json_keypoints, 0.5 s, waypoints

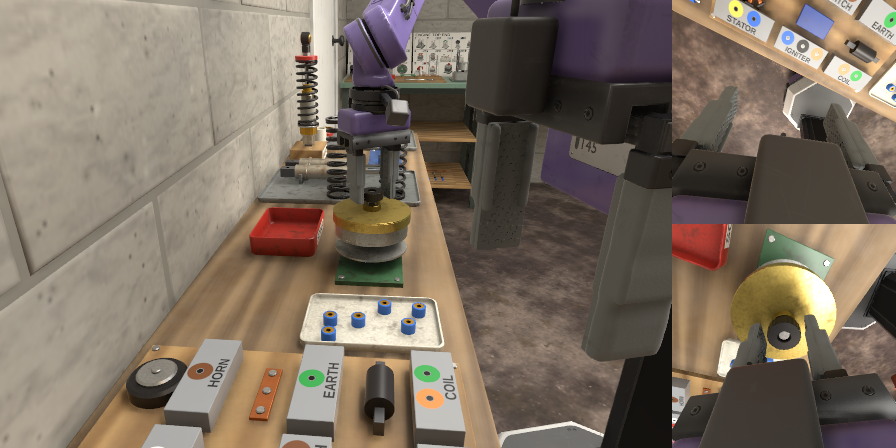R 417 -142 121, 0 0 -100, -96 -26 0, 43. L 451 329 241, 0 0 -100, 0 -100 0, 94. Base. Camera 592 517 352, -16 -91 -38, -98 18 -1
{"right": {"points": [417.2, -142.2, 241.5, 447.0, -134.1, 121.3, 386.4, -150.6, 121.6]}, "left": {"points": [451.0, 328.8, 360.7, 450.9, 272.4, 240.5, 451.2, 386.4, 241.0]}, "base": [0.0, 0.0, 0.000]}

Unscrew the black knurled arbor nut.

{"right": {"points": [416.4, -141.8, 241.1, 416.7, -120.9, 121.0, 416.4, -163.8, 121.2]}, "left": {"points": [451.1, 328.5, 360.7, 451.0, 272.1, 240.5, 451.3, 386.1, 241.0]}}
